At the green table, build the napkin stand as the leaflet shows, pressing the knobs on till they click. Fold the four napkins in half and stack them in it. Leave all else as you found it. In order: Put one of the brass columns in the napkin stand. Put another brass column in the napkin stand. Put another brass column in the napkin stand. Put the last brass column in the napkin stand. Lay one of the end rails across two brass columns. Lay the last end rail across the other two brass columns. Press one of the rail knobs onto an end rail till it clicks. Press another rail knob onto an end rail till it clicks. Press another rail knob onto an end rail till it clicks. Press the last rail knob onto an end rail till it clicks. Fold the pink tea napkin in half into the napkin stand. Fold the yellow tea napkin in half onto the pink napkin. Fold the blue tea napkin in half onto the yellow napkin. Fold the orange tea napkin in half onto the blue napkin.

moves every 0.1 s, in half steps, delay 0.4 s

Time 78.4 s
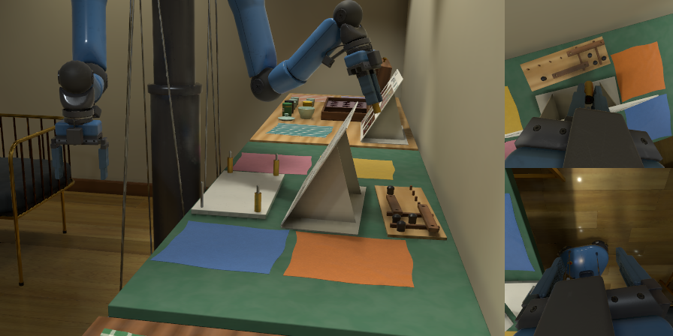C515 R406594595500600500400500500094e393547673 L579551637534590473437500422017e513550692

L404524495506522500500
L408534498510520502500
L410542499511520506500
L410546499514520507500
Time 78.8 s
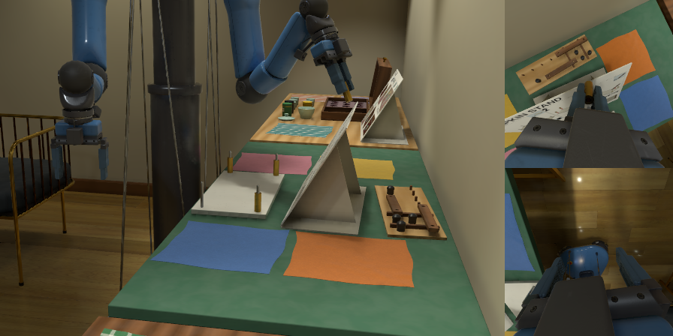C515 R406594595500600500400500500094e393547673 L559547636534588466424504435017e502553699

L411550501514520507500
L414552502515520509500
L414552502515520509500
L414552502515518509500
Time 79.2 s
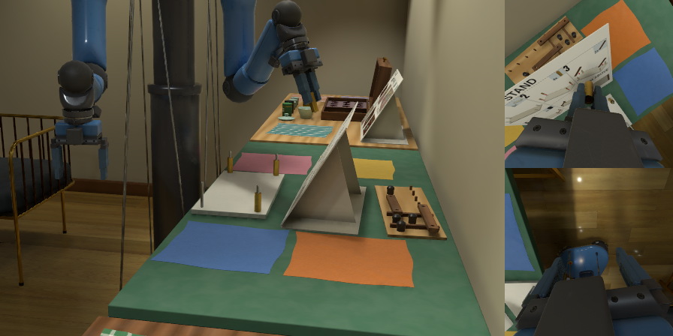C515 R406594595500600500400500500094e393547673 L538556636527591469415507448017e494553709

L415554503515518509500
L415554503515518509500
L415554503515518511500
L414554502515518511500
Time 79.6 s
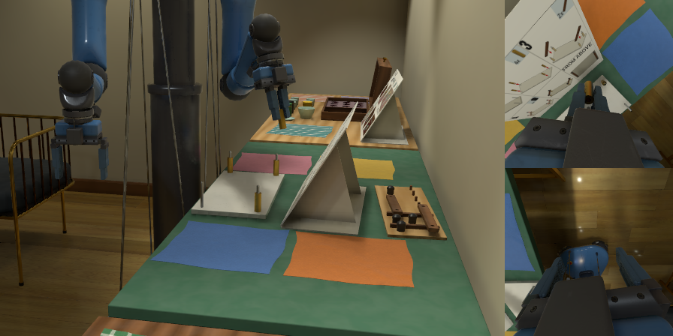C515 R406594595500600500400500500094e393547673 L519567636518596477408508461017e493553716

L414554502515518511500
L416552503515518509500
L423548502515516509500
L432544503513514510500
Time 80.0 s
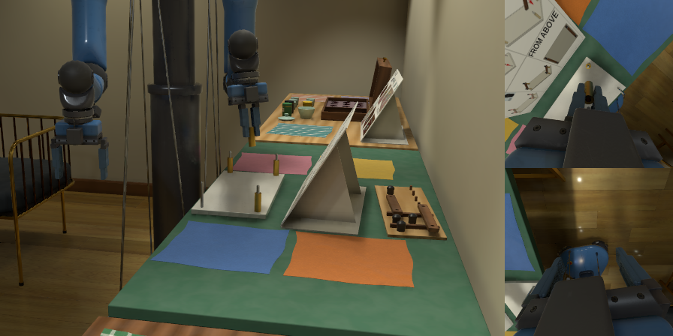C515 R406594595500600500400500500094e393547673 L500579637509599486403505475017e495552719

L446534501509510507500
L461522501506508504500
L480512500503504503500
hold
